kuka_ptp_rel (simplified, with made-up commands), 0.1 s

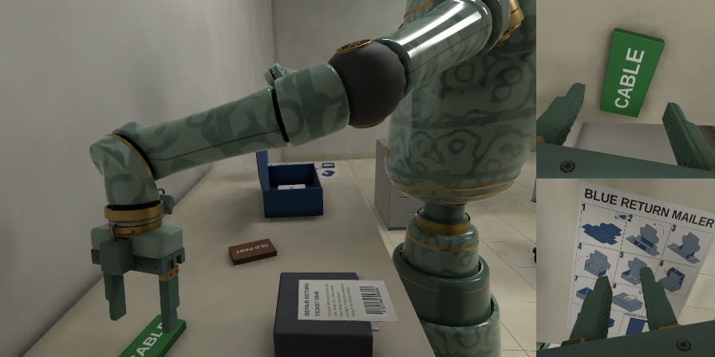R joints 66 47 -62 99 113 -122 59, 485 -265 138, 0 0 -100, 49 -87 0, 28. L joints 69 54 -71 50 96 -90 -74, 528 566 60, 2 17 -98, -99 13 0, 75. Torso joints 358. Base. Camera 270 866 349, 22 -93 -30, -97 -21 -7

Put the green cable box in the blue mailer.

R: PTP_REL {A1 -0.02, A2 0.10, A3 0.01, A4 0.16, A5 0.02, A6 0.02, A7 0.06}
L: PTP_REL {A1 -0.91, A2 -1.15, A3 0.14, A4 -2.09, A5 -0.71, A6 1.82, A7 -1.49}
